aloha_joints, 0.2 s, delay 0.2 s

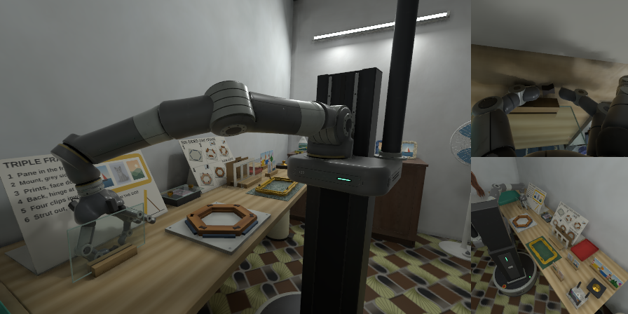R joints 6 82 -63 57 30 99 71, 615 -356 9, -20 8 -98, -91 -38 16, 33, tips 0 -29 158, 30 124 157, 0 27 160, -30 125 157. Torso joints 765. Base. Camera 793 279 361, -72 -68 -16, -69 72 0
[0.109, 1.432, -1.093, 1.000, 0.521, 1.729, 1.240, 0.22, 0.000, -0.029, 0.158, 0.030, 0.124, 0.157, 0.000, 0.027, 0.160, -0.030, 0.125, 0.157, 0.765, 0.000, 0.000, 0.000]

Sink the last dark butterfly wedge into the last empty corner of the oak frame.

[0.109, 1.432, -1.094, 1.001, 0.521, 1.729, 1.240, 0.10, 0.000, -0.023, 0.158, 0.030, 0.124, 0.157, 0.000, 0.016, 0.160, -0.030, 0.126, 0.156, 0.765, 0.000, 0.000, 0.000]
